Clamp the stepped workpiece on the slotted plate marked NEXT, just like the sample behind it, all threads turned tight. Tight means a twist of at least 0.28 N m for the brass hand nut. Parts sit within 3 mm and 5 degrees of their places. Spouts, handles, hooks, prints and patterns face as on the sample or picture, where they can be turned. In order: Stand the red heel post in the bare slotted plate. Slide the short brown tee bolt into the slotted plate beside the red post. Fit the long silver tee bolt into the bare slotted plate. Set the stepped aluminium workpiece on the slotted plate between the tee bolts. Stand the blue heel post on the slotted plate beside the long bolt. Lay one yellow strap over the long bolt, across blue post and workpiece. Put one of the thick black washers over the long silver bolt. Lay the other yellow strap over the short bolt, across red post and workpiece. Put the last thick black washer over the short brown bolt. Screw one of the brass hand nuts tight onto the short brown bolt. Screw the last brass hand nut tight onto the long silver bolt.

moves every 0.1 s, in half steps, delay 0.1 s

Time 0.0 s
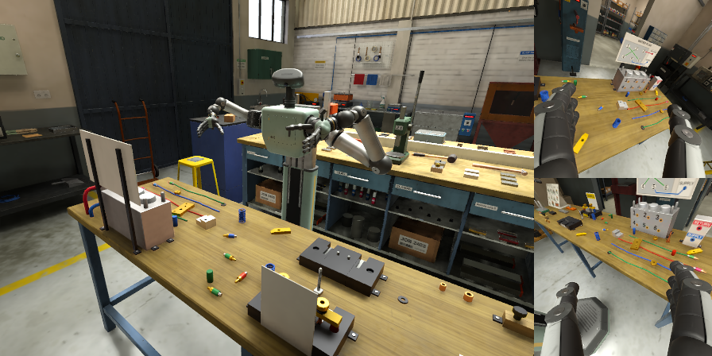C520 R414588685507548413400502493126t500425645i523574647m500574647r477574647e477577775 L534559533409528469460468586126t500576645i523426647m500426647r477426647e641598565

hold
B502500496
B506502485
R500500500 L500500500 B512503471
L498502496 B518504457
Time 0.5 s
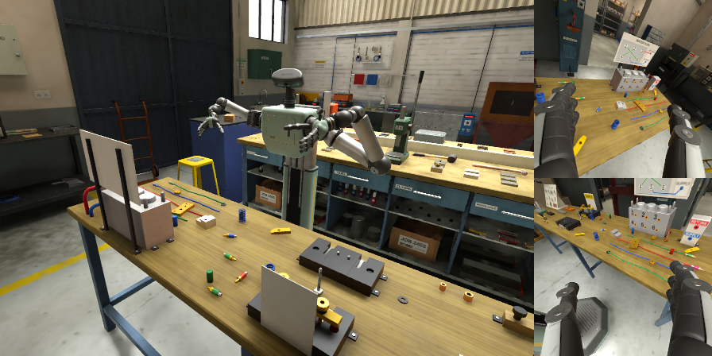C520 R414588688504548412400502496126t500425645i523574647m500574647r477574647e479577775 L529558532408528471463468587126t500576645i523426647m500426647r477426647e638598562

B523505446
B526507437
B528507432
B530506430
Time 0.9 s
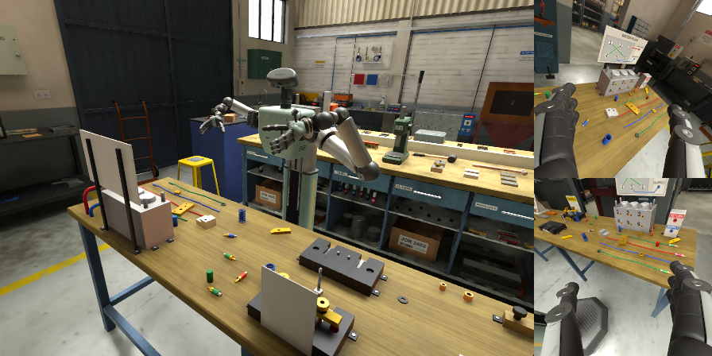C520 R415588700489548413401502514126t500425645i523574647m500574647r477574647e493577775 L501559526405528488479468592126t500576645i523426647m500426647r477426647e616598540

B530506430
B527506434
B524505440
B520504451
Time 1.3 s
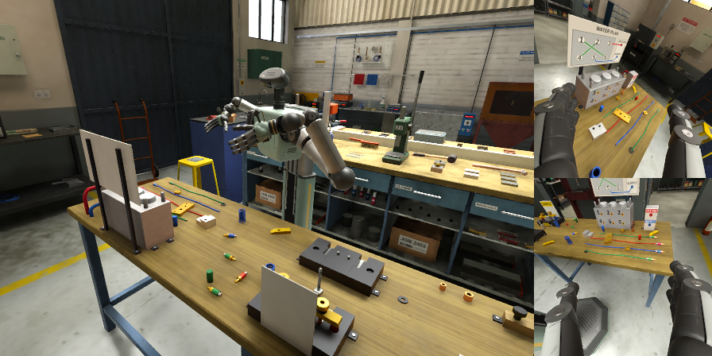C520 R418588715471548417406502534126t500425645i523574647m500574647r477574647e511577772 L466559526404528508499468595126t500576645i523426647m500426647r477426647e581598515

B515504463
B510503477
B504501490
hold
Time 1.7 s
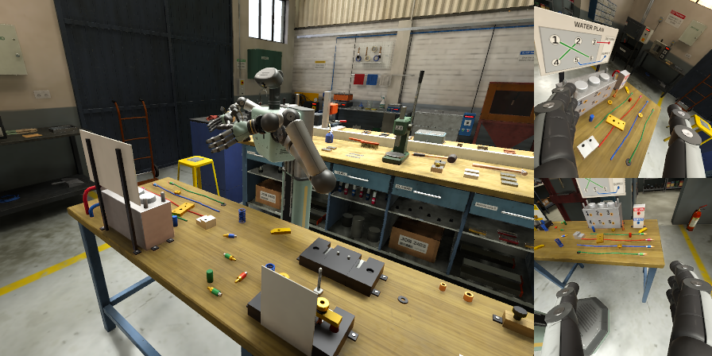C520 R421588721463548421410502543126t500425645i523574647m500574647r477574647e521577768 L450559529406528517508468594126t500576645i523426647m500426647r477426647e560598505

hold
hold
hold
hold
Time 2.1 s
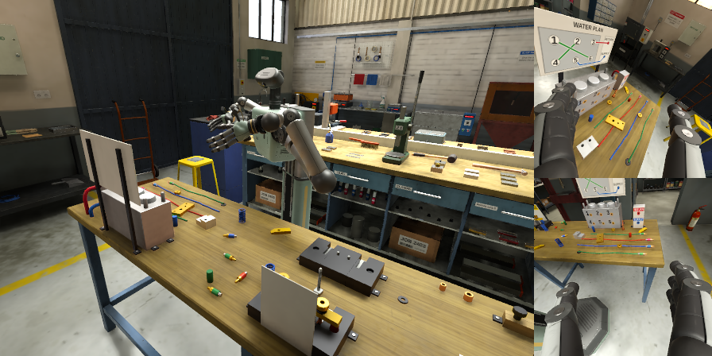C520 R421588722463548420410502543126t500425645i523574647m500574647r477574647e521577768 L451559530406528517508468594126t500576645i523426647m500426647r477426647e559598505

Li500498499r500498499
Li500491496r500491496
Li500483491r500483491
Li500481489r500481489
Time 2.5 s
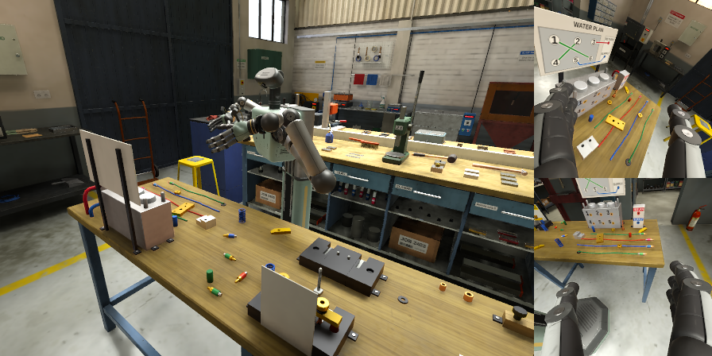C520 R421588722463548420410502543126t500425645i523574647m500574647r477574647e521577768 L450559530406528517508468594126t500576645i523421644m500426647r477421644e559598505

Li500481487r500481487
Li500486490r500486490
Li500492494r500492494
Li500497497r500497497
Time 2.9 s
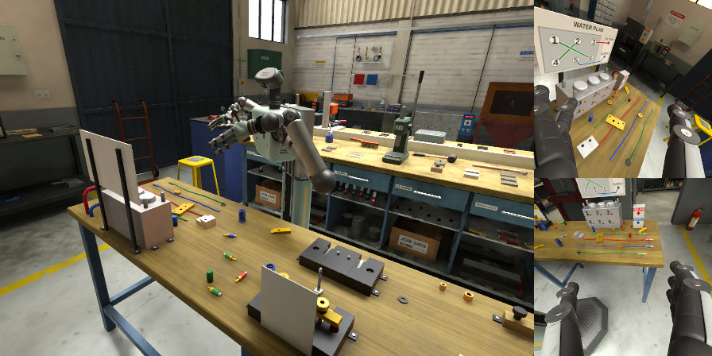C520 R421588722463548420410502543126t500425645i523574647m500574647r477574647e521577768 L450559530406528517508468594126t500576645i523399630m500426647r477399630e559598505

hold
hold
L500500500
L496500502503500501500
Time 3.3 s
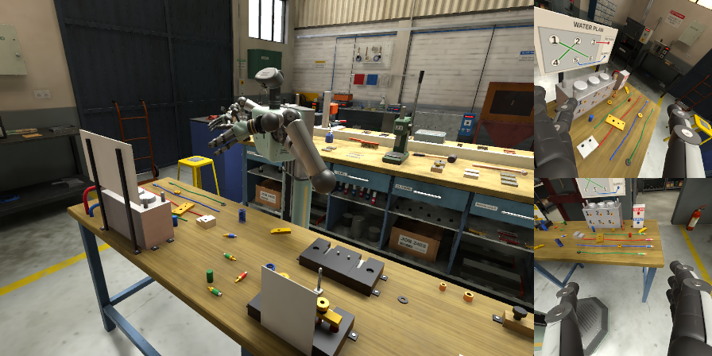C520 R421588722463548420410502543126t500425645i523574647m500574647r477574647e521577768 L450559530406528517508468594126t500576645i523398629m500426647r477398629e559598505

L494500502504502500500e491506499
L492500501506502500500e486508497
L487500501507504501500e484508498
L484502502509504501500e482510499
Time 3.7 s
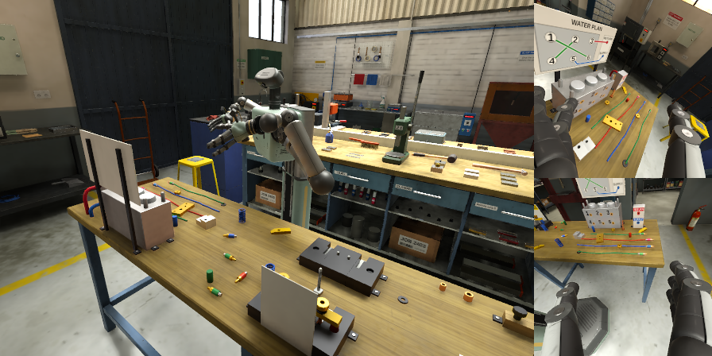C520 R421588722463548420410502543126t500425645i523574647m500574647r477574647e521577768 L449559530406527520509465593126t500576645i523398629m500426647r477398629e558599505

L481502506511504500500e478512498
L478502509512506502500e471512499
L474502511512506502500e469512498
L470502512513506499500e468514496
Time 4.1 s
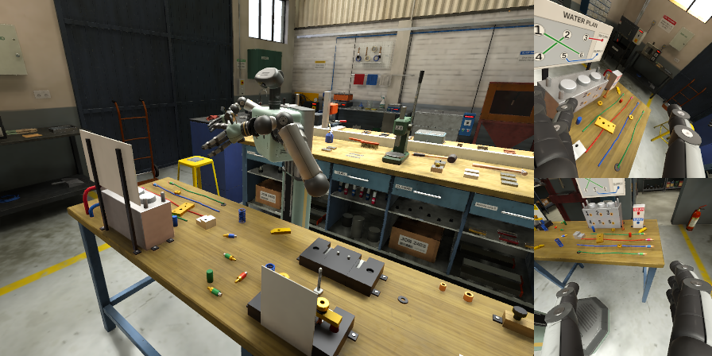C520 R421588722463548420410502543126t500425645i523574647m500574647r477574647e521577768 L444560532407525526513457589126t500576645i523398629m500426647r477398629e553601505

L467502515513508499500e462512496
L463504520513510499500e455512497
L459504526514512498500e454512497
L456504529514512498500e449508497
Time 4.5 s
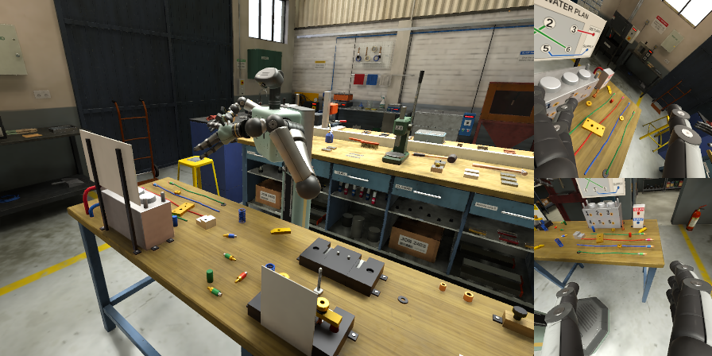C520 R421588722463548421410502543126t500425645i523574647m500574647r477574647e521577768 L437560535408523533518450585126t500576645i523398629m500426647r477398629e544604504

L453504534514512497500e445506497
L452504541511514495500e440498496
L449504549509514496500e439496499
L448506553509514494500e437494500
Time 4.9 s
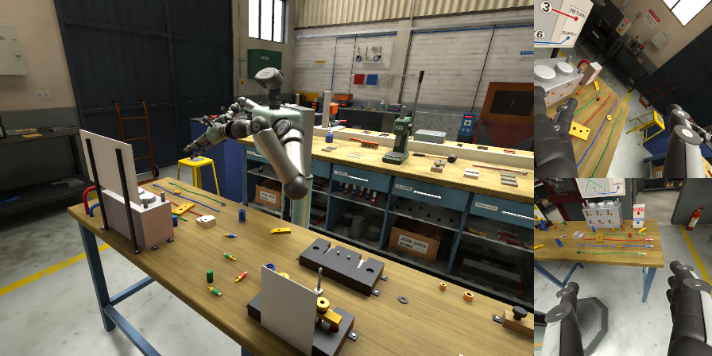C520 R421588721463548421410502543126t500425645i523574647m500574647r477574647e521577768 L425562544414522546525440576126t500576645i523398629m500426647r477398629e532605503

L448506558508516493500
L448508564505516491500
L448510569503514490500e431474500
L450512572498514490500e435468500
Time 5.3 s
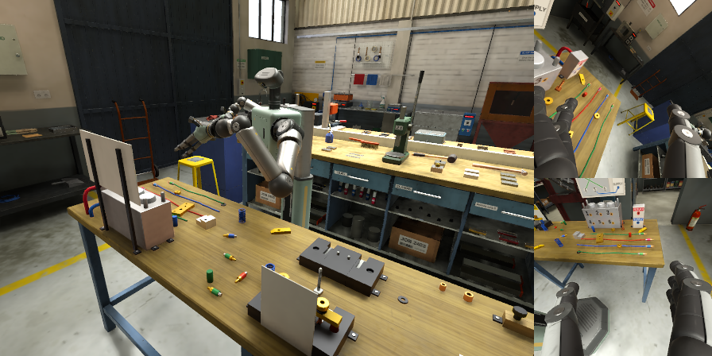C520 R421588722463548421410502543126t500425645i523574647m500574647r477574647e521577768 L414563556420523556530435570126t500576645i523398629m500426647r477398629e517602503

L454514573495514489500e434462503
L457518574493514488500e433458506
L458524573490512487500e436454507
L461528570487510488500e440448507
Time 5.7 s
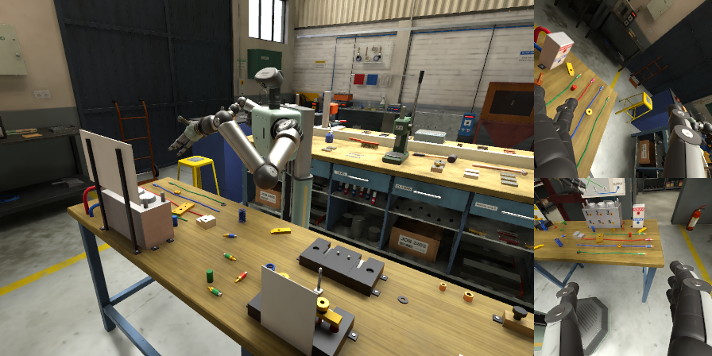C520 R421588722463548421410502543126t500425645i523574647m500574647r477574647e521577768 L402568575431534564532435569126t500576645i523398629m500426647r477398629e502594504

L465530564484508487500e442446511
L469534556482506488500e445444514
L469538547480504489500e453436513
L471540535478502489500e460432512
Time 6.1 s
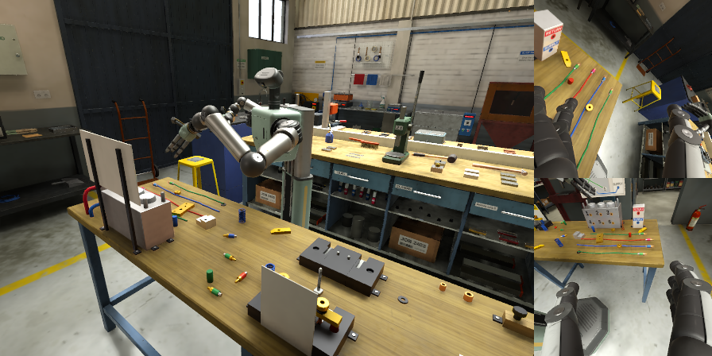C520 R421588722463548420410502543126t500425645i523574647m500574647r477574647e521577768 L394576589438548562530441575126t500576645i523398629m500426647r477398629e489582506

L474540526475500491500e463432515
L475540512475498491500e464438519
L477540501475496491500e471438518
L477538490474496493500e477436518
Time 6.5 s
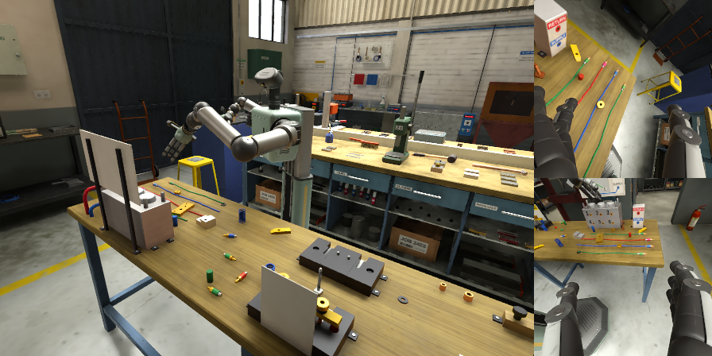C520 R421588722463548420410502543126t500425645i523574647m500574647r477574647e521577768 L387586593443563552525454585126t500576645i523398629m500426647r477398629e481568510

L477532481472494496500e482436518
L478530472472492496500e481440523
L479524465474490495500e487442521
L481518458475490497500e489444522
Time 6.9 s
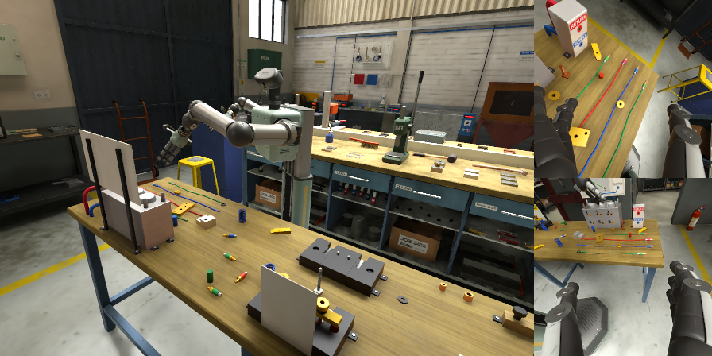C520 R421588722463548420410502543126t500425645i523574647m500574647r477574647e521577768 L381593588443574535520471594126t500576645i523398629m500426647r477398629e476554514

L483512453476490499500e493448520
L485508452478490500500e495454519
L485502452481490501500e500458515
L487500453483490500500e500462515
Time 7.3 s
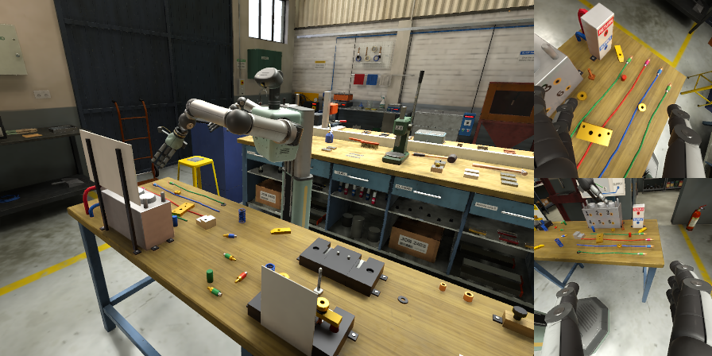C520 R421588722463548420410502543126t500425645i523574647m500574647r477574647e521577768 L377596579442579519513486598126t500576645i523398629m500426647r477398629e475543518

L492498458485492500500e500466515
L493496462486492502500e501472513
L495494465488494503500e500478511
L498494473492494501500e501482508
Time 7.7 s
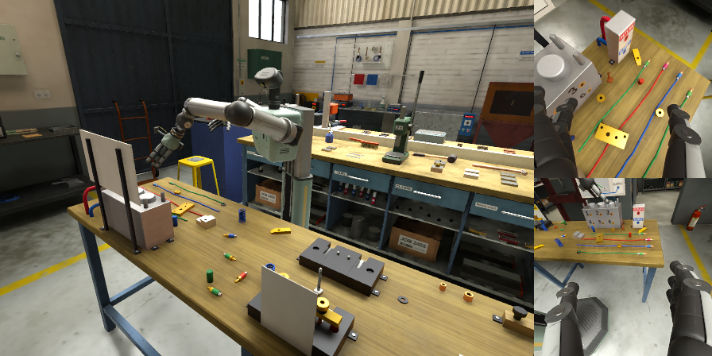C520 R421588722463548420410502543126t500425645i523574647m500574647r477574647e521577768 L374596570441580506506498600126t500576645i523398629m500426647r477398629e475535521

L499494481494496500500
L500496489
hold
hold
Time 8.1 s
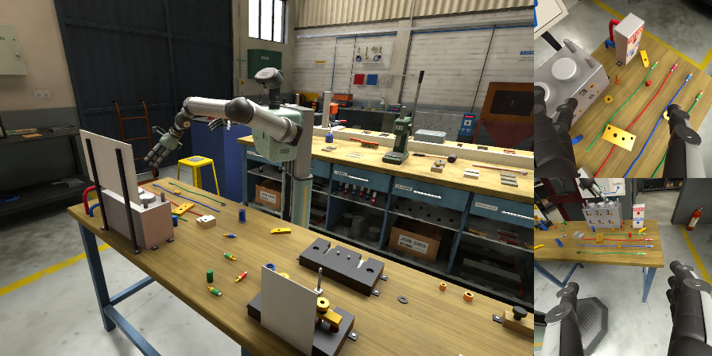C520 R421588722463548420410502543126t500425645i523574647m500574647r477574647e521577768 L373596565440580500504503600126t500576645i523398629m500426647r477398629e476533522

hold
hold
hold
L506496500
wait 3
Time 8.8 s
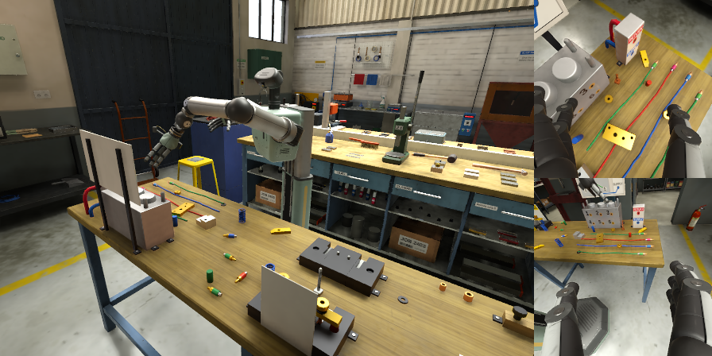C520 R421588722463548420410502543126t500425645i523574647m500574647r477574647e521577768 L373595565440580500504503600126t500576645i523398629m500426647r477398629e476533522

L501506502t500497500m500503500
L496514506500502500500t500493500m500507500
L490522513500504500500t500491500m500509500
L483530518499504503500t500490500m500510500
L479540522499506503500t500491500m500510500
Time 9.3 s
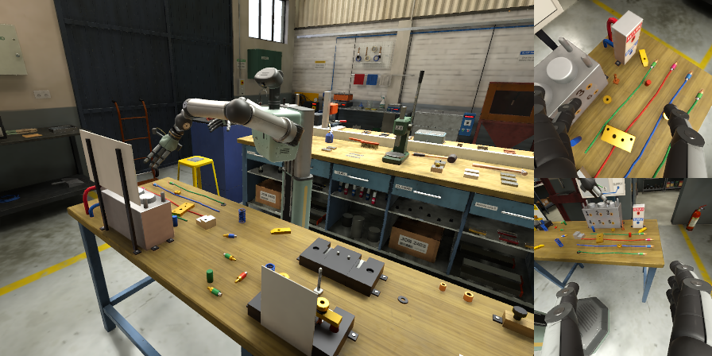C520 R421588722463548420410502543126t500425645i523574647m500574647r477574647e521577768 L372598567440580501505503600119t500569645i523398629m500433647r477398629e474534523

L476546527500506500500t500492500m500511500
L475548529500506500500t500493500m500511500
L475548529499508503500t500494500m500511500
L475550528499508503500t500494499m500511500
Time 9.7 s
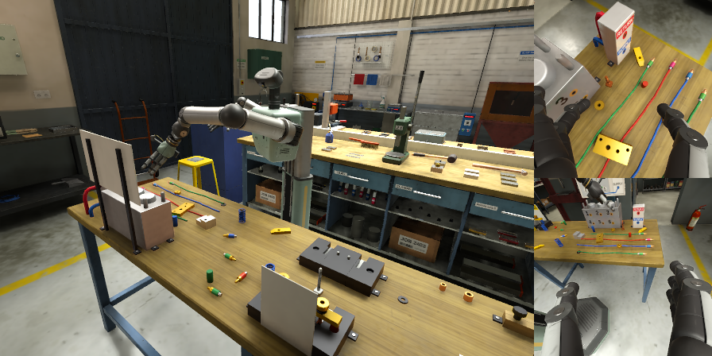C520 R421588722463548420410502543126t500425645i523574647m500574647r477574647e521577768 L366608573440580503510503599096t500559646i523398629m500446647r477398629e468540527

L475550528501508502500t500493499m500511500
L475550528501508502500t500492499m500511500
L475550528501506502500t500491500m500512500
L473550530499506503500t500491500m500512500
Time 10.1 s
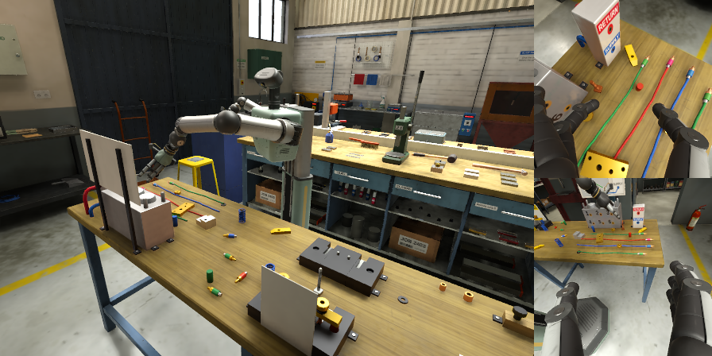C520 R421588722463548420410502543126t500425645i523574647m500574647r477574647e521577768 L360620580440580507516504599075t500552645i523398629m500459647r477398629e462547531

L473548530499508503500t500491500m500512500
L475548528501508502500t500491500m500505500
L476548525501506502500t500491500m500505500
L477544524499506503500t500490500
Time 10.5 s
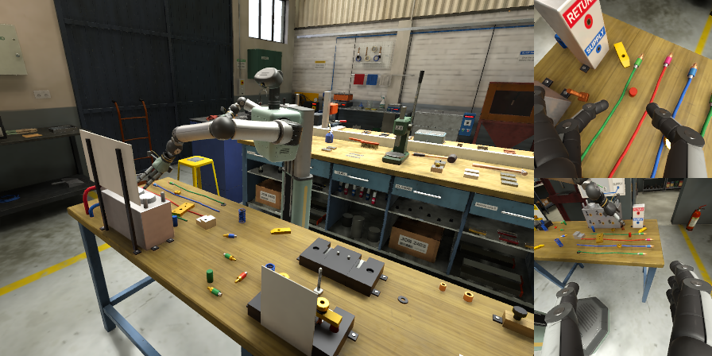C520 R421588722463548420410502543126t500425645i523574647m500574647r477574647e521577768 L353631587440579510521504598053t500542645i523398629m500472647r477398629e456554538

L481538523498506501500t500489500
L487532516500504500500t500497500m500506499
L493526509501502502500t500488497i500502502m500520493r500502502
L500520504t500498500i500499500m500499500r500499500
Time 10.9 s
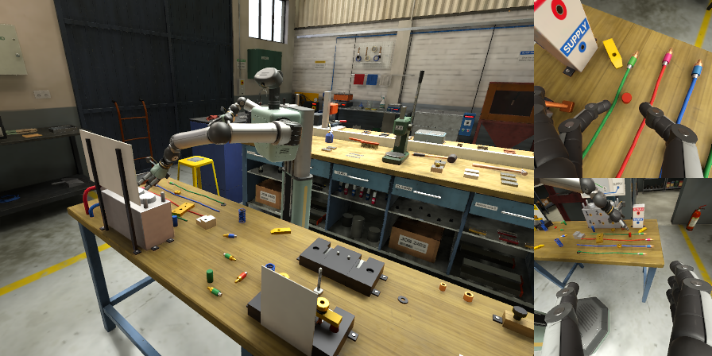C520 R421588722463548420410502543126t500425645i523574647m500574647r477574647e521577768 L348641592440579512525505597040t500533645i523398629m500475647r477398629e452560544

L500514500t500498500m500495501
L500512500t500499501m500489503
L503510501500502500500
L504506500
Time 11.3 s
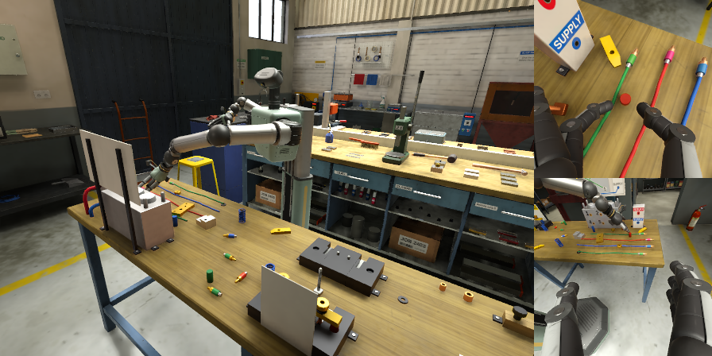C520 R421588722463548420410502543126t500425645i523574647m500574647r477574647e521577768 L347645592439579512525505597034t500529645i523397628m500477646r477397628e451563545

L504502498
L501502497
L501502497
hold
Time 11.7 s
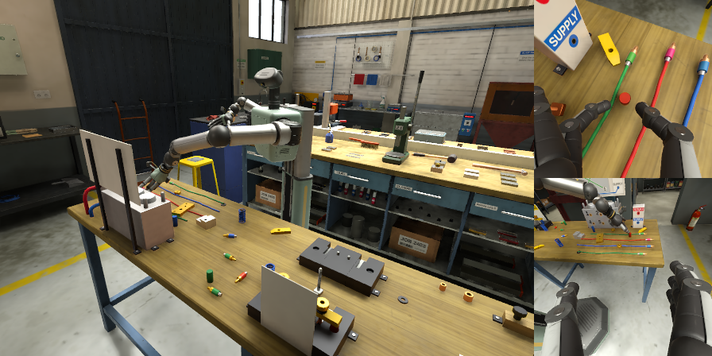C520 R421588722463548420410502543126t500425645i523574647m500574647r477574647e521577768 L347646592440579512526505596035t500527645i523397629m500475647r477397629e451564546

hold
hold
L495508504
L487520510
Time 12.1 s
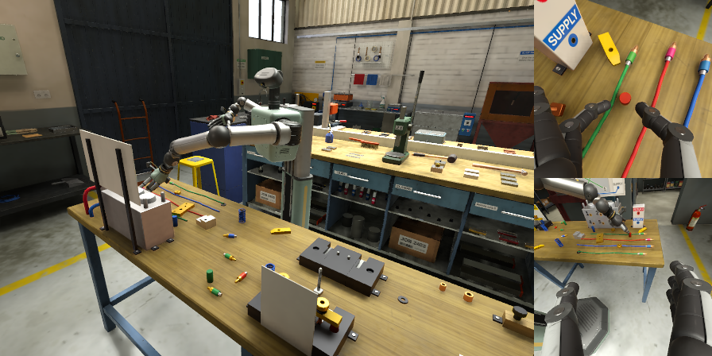C520 R421588722463548420410502543126t500425645i523574647m500574647r477574647e521577768 L347647592439579512526505596035t500527645i523397629m500475647r477397629e451564546

L485528510
L487528505
L493524503
L500518500
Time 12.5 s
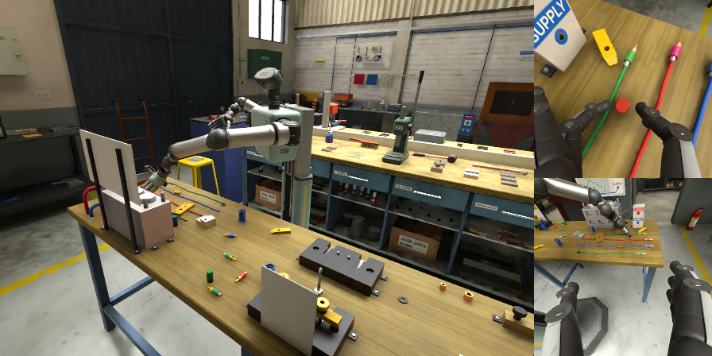C520 R421588722463548420410503543126t500425645i523574647m500574647r477574647e521577768 L343653594440579512526505596035t500527645i523397629m500475647r477397629e449568551

L502510499
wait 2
Lt500498500m500502500
Lt500495500m500505500
Lt500491500m500509500
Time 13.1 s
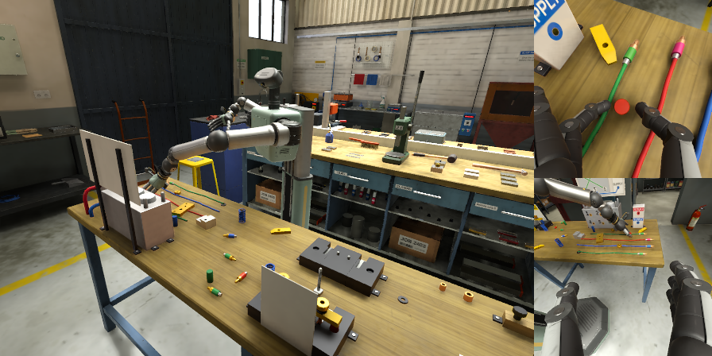C520 R421588722463548420410502543126t500425645i523574647m500574647r477574647e521577768 L343655595440579513526505596035t500527645i523397629m500475647r477397629e449570552

Lt500489500m500511500
Lt500497499i500501501m500504499r500501501
Lt500493498i500503502m500510497r500503502
Lt500490496i500506505m500516493r500506505
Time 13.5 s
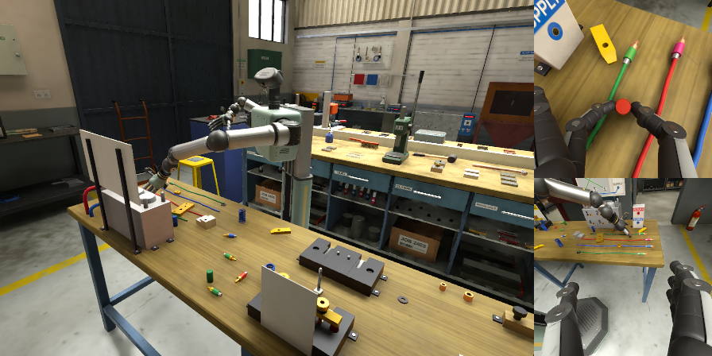C520 R421588722463548420410502543126t500425645i523574647m500574647r477574647e521577768 L343655595440579513526505596019t500519645i523397629m500483647r477397629e449570552

Lt500487495i500506505m500519492r500506505
Li500506505r500506505
Lt500487495i500506505r500506505
Li500507505r500507505
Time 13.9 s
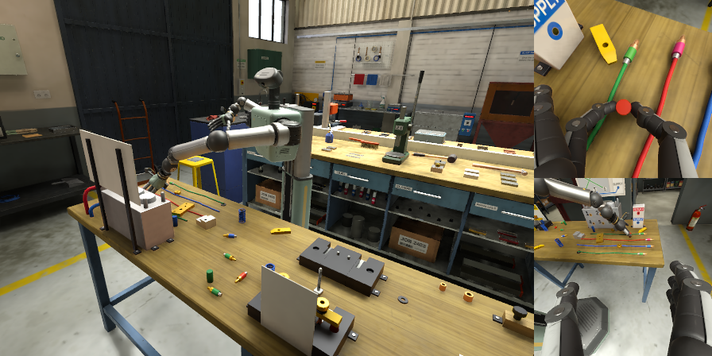C520 R421588722463548420410502543126t500425645i523574647m500574647r477574647e521577768 L343656594440579512526505596016t500518644i523403634m500485646r477403634e449570552

Li500507505r500507505
hold
L504494498i500505503r500505503
L504478498
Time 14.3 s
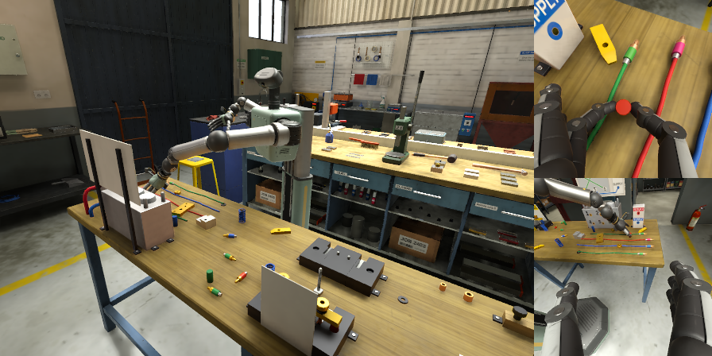C520 R421588722463548420410502543126t500425645i523574647m500574647r477574647e521577768 L343656595440579513526505596016t500518644i523411640m500484646r477411640e449570552

L502456499
L501428497i500503501r500503501
L505408496500498500500
L509394490i500503502r500503502
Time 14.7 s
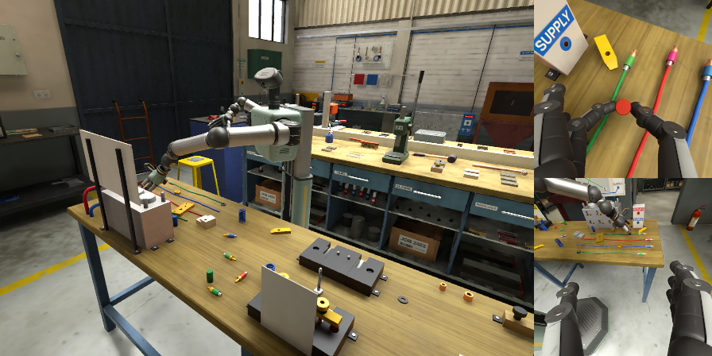C520 R421588722463548420410503543126t500425645i523574647m500574647r477574647e521577768 L343647594440579512526505596016t500518644i523415642m500484646r477415642e449565550

L514394481502496499500i500505502r500505502
L522398469502492499500
L529402456500490500500i500502501r500502501
L536412444500488500500i500502501r500502501
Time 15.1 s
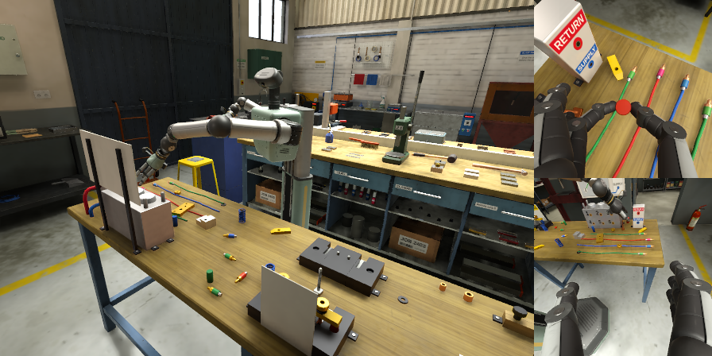C520 R421588722463548420410503543126t500425645i523574647m500574647r477574647e521577768 L346624590439579511522504597016t500518644i523421645m500484646r477421645e453551545

L543424435500484500500
L548436427499482498500
L552444421499482498500
L554452420500480500500
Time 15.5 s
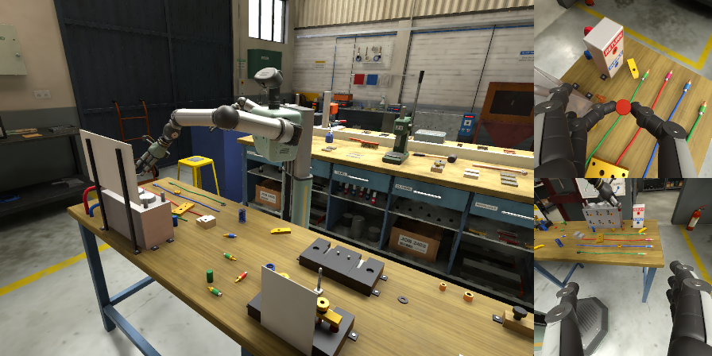C520 R421588722463548420410502543126t500425645i523574647m500574647r477574647e521577768 L353609578438578504513504599016t500518644i523422645m500484646r477422645e462541534

L555456417500480500500
L556458415500480500500
L556460415500480500500
L556464415499478498500
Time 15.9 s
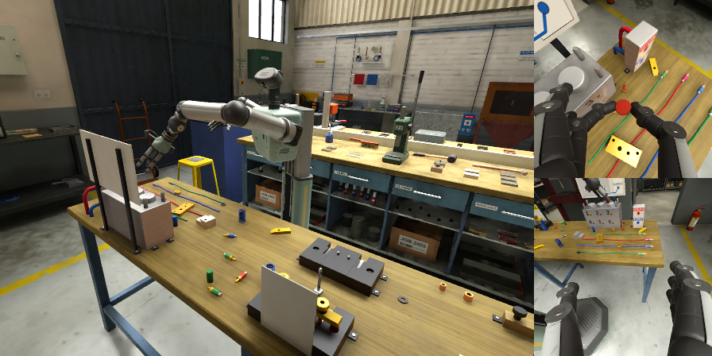C520 R421588722463548420410502543126t500425645i523574647m500574647r477574647e521577768 L366598558438578494496504600016t500518644i523423645m500484646r477423645e473535523

L558466414499478498500
L558470414500480500500
L559474411500478500500
L559478411500478500500e553492472
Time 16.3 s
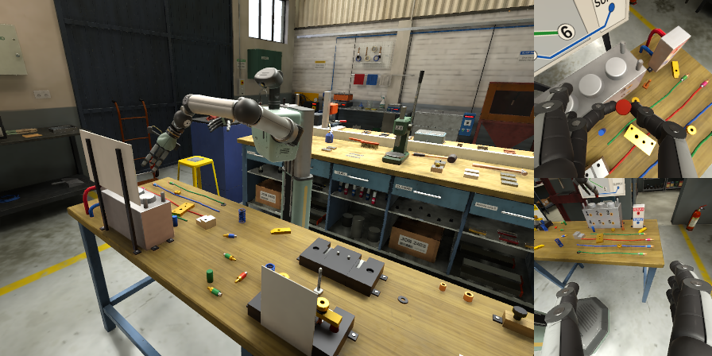C520 R421588722463548420410503543126t500425645i523574647m500574647r477574647e521577768 L378590538440579484480504598016t500518644i523423645m500484646r477423645e485533514

L558484409500478500500e554494474
L558488409500478500500
L558494409499478498500
L560498409499478498500
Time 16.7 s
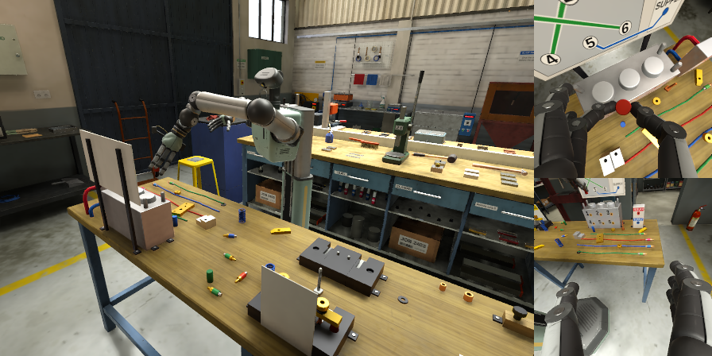C520 R421588722463548420410502543126t500425645i523574647m500574647r477574647e521577768 L391587518444579474463504593016t500518644i523423645m500484646r477423645e498532507

L560502409500478500500e551502481
L559508411500478500500e550496486
L559510411498478501500e546504486
L557514412498478501500
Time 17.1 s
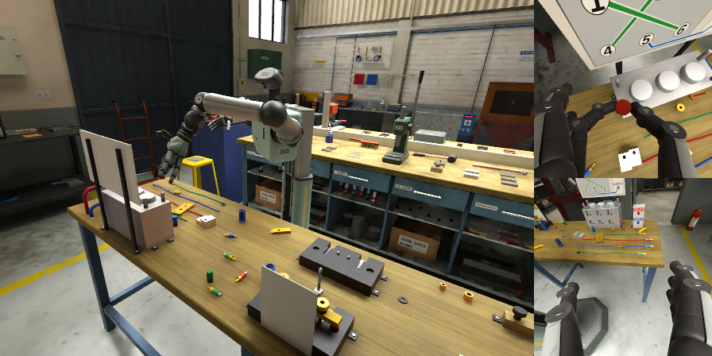C520 R421588722463548420410502543126t500425645i523574647m500574647r477574647e521577768 L403588498449579465448504585016t500518644i523423645m500484646r477423645e510533503

L557518412500478500500
L557520412500478500500
L559520411500478500500
L557528416499478498500
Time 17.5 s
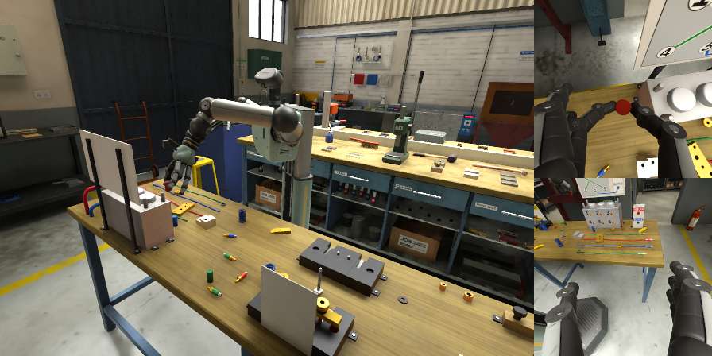C520 R421588722463548420410502543126t500425645i523574647m500574647r477574647e521577768 L415592477455579457435504576016t500518644i523423645m500484646r477423645e519538499

L555538417497478499500
L547556429498482501500
L539574443500486500500
L527584461500490500500
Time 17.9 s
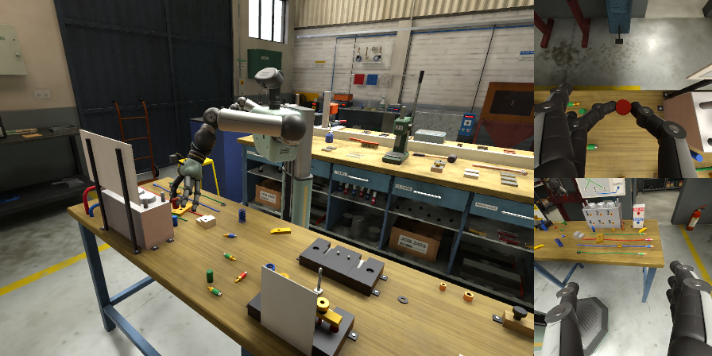C520 R421588722463548420410502543126t500425645i523574647m500574647r477574647e521577768 L427601459463579451424505565016t500518644i523423645m500484646r477423645e526545496

L517586478498494501500
L510572492
L504546498
L501520502
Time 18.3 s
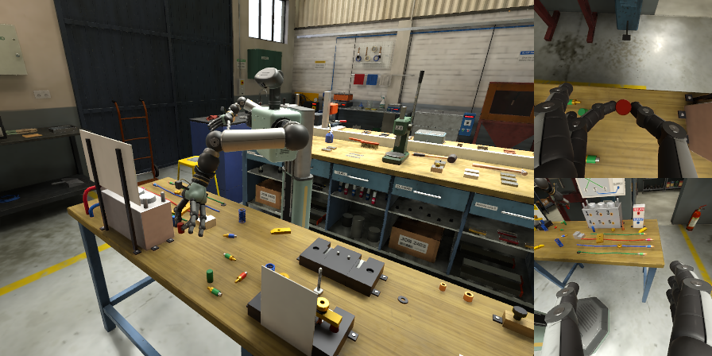C520 R421588721463548421410502543126t500425645i523574647m500574647r477574647e521577768 L431620453466579449421505561016t500518644i523423645m500484646r477423645e528552495

hold
hold
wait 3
L502496504
L500496504
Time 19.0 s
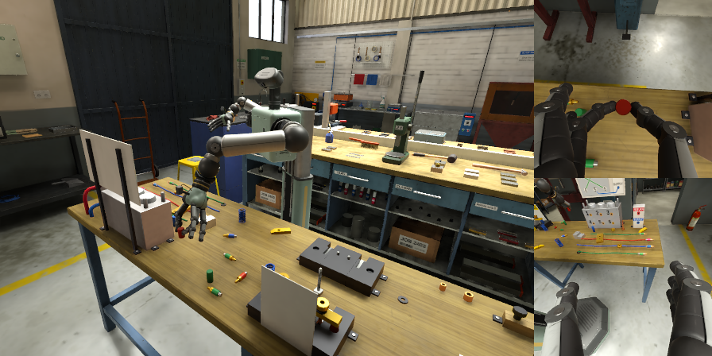C520 R421588721463548421410502543126t500425645i523574647m500574647r477574647e521577768 L431623453466579449421505561016t500518644i523423645m500484646r477423645e528553495

hold
hold
hold
B500500503
L503498501 B500500510
